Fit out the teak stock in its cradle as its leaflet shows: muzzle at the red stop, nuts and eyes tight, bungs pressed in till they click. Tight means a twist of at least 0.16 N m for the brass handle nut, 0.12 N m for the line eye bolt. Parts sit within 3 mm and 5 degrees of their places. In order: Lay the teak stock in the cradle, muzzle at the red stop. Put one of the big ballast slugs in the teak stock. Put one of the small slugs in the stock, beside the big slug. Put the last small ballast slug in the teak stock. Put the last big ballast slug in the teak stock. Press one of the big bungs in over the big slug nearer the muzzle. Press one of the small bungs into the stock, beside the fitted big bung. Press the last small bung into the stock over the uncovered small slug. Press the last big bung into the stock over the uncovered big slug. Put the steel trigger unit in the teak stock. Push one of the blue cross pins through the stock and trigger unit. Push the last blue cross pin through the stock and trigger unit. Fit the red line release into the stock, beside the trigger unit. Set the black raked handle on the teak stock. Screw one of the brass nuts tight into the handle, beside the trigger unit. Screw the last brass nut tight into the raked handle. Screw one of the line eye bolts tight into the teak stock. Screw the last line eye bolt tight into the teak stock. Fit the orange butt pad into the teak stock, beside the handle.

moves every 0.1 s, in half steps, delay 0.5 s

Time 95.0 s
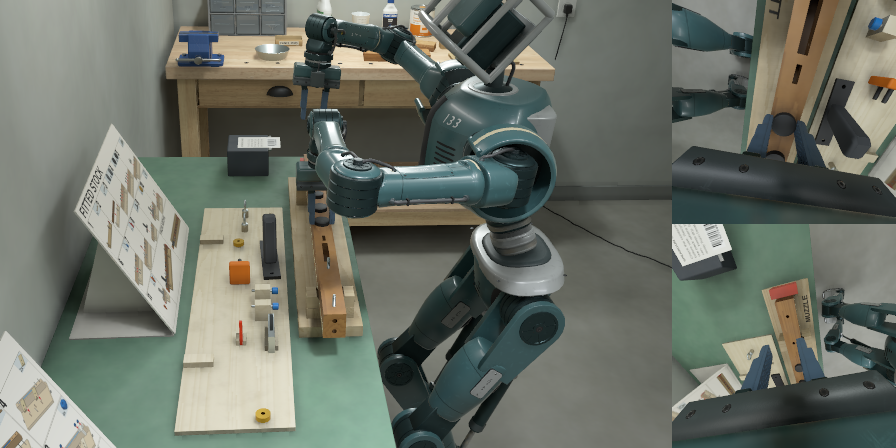C527 R491663702492599490599508507035e544631759 L499690617500600499400500491031e512634543

L500500500
L500498500
L500496500
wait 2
L500496500500500500514
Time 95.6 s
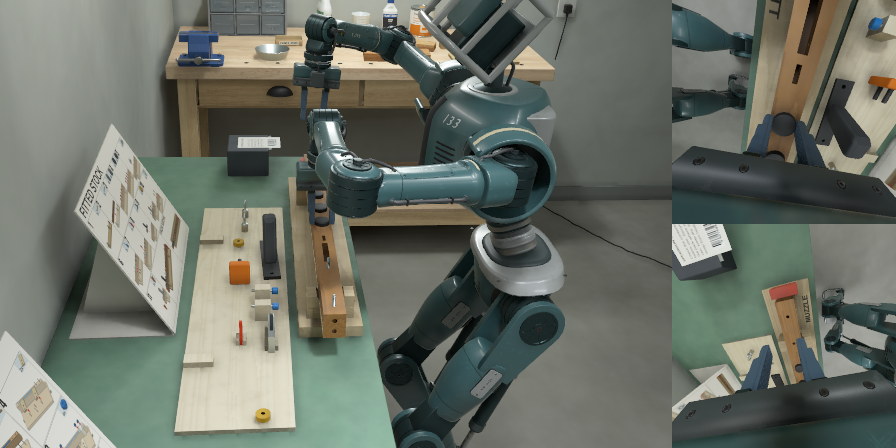C527 R491663702493599490599508507035e544631759 L499690617500600499400500491031e512634543

L500496500500500500511
hold
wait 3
L500492500
L498482498500500500490
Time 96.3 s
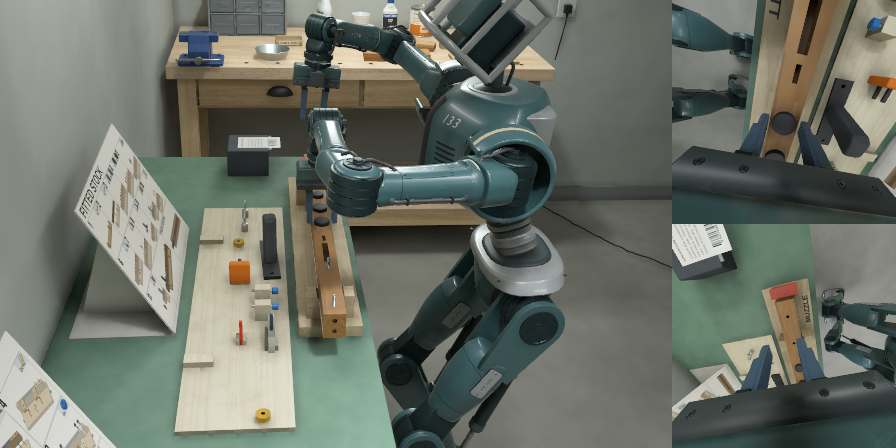C527 R491663702492599490599508507035e544631759 L499690617500600499400500491042e512634543

L496478482
L489482461
L481488434
L475496414
L472504403
L472508403
